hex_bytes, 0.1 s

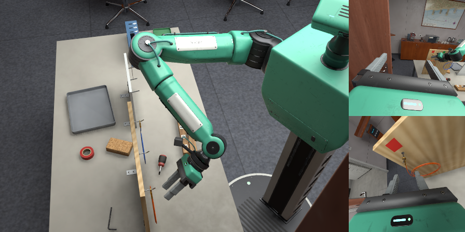R -24 1009 529, -69 59 -41, -13 46 88, 46. L 438 785 257, -99 7 -11, -11 8 99, 110. Base. Camera 1348, 0 77 64, 100 0 0

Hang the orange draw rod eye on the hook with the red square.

79A80F7638077388054D6800800800800800800000800800800
